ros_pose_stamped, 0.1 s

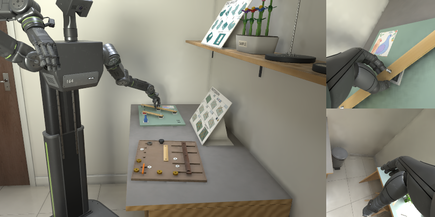R 452 -305 530, 0 0 -100, 100 0 0, 81, tips 13 -10 103, 18 89 104, 3 90 105, -11 90 102, -24 88 86. L -91 787 38, 4 1 -100, 18 -98 0, 19, tips 13 -23 104, 20 -55 105, 6 -55 105, -8 -36 47, -18 -35 43. Base. Camera 1264 -676 657, -63 72 -30, 74 67 3
right_pose: {position: {x: 0.4524, y: -0.3049, z: 0.5300}, orientation: {x: -0.707, y: -0.707, z: 0.001, w: 0.000}}
right_gripper: {position: 0.0806}
right_thumb: {thumb_x: 0.0125, thumb_y: -0.0104, thumb_z: 0.1033}
right_index: {index_x: 0.0177, index_y: 0.0890, index_z: 0.1043}
right_middle: {middle_x: 0.0033, middle_y: 0.0896, middle_z: 0.1053}
right_ring: {ring_x: -0.0105, ring_y: 0.0899, ring_z: 0.1022}
right_little: {little_x: -0.0237, little_y: 0.0878, little_z: 0.0858}
left_pose: {position: {x: -0.0909, y: 0.7873, z: 0.0384}, orientation: {x: -0.996, y: -0.093, z: -0.018, w: 0.001}}
left_gripper: {position: 0.0193}
left_thumb: {thumb_x: 0.0131, thumb_y: -0.0230, thumb_z: 0.1043}
left_index: {index_x: 0.0200, index_y: -0.0548, index_z: 0.1053}
left_middle: {middle_x: 0.0058, middle_y: -0.0548, middle_z: 0.1052}
left_ring: {ring_x: -0.0084, ring_y: -0.0363, ring_z: 0.0466}
left_little: {little_x: -0.0183, little_y: -0.0347, little_z: 0.0429}
base: {forward: 0.0000, left: 0.0000, turn_left: 0.000}

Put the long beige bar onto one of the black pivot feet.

right_pose: {position: {x: 0.4521, y: -0.3052, z: 0.5300}, orientation: {x: -0.707, y: -0.707, z: 0.001, w: 0.001}}
left_pose: {position: {x: -0.0910, y: 0.7869, z: 0.0378}, orientation: {x: -0.996, y: -0.093, z: -0.018, w: 0.001}}
left_gripper: {position: 0.0104}
left_thumb: {thumb_x: 0.0137, thumb_y: -0.0260, thumb_z: 0.1033}
left_index: {index_x: 0.0195, index_y: -0.0533, index_z: 0.1047}
left_middle: {middle_x: 0.0058, middle_y: -0.0538, middle_z: 0.1047}
left_ring: {ring_x: -0.0085, ring_y: -0.0365, ring_z: 0.0463}
left_little: {little_x: -0.0179, little_y: -0.0347, little_z: 0.0429}
base: {forward: -0.0002, left: -0.0001, turn_left: 0.000}
